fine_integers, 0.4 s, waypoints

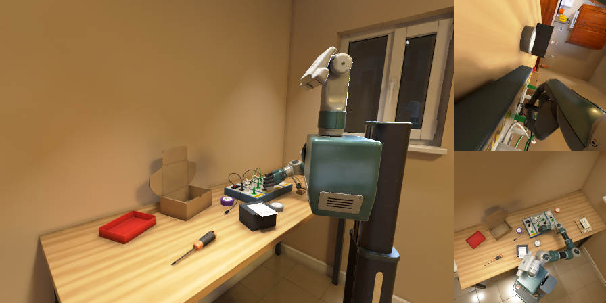R 291 -486 71, 90 -5 -43, 8 100 4, 1, tips 16 36 105, 19 57 107, 6 46 63, -10 43 56, -22 42 51. Base. Camera 170 722 453, 26 -95 -16, -96 -27 2
29125,-48572,7088,1009,20156,-108,50,1624,3597,10544,1857,5744,10712,644,4551,6296,-982,4344,5554,-2179,4175,5093,0,0,0

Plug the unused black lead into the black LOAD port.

29126,-48677,7562,1015,20174,-98,0,2022,5191,9641,2198,4200,9725,645,4550,6308,-989,4351,5525,-2137,4174,5122,0,0,-1
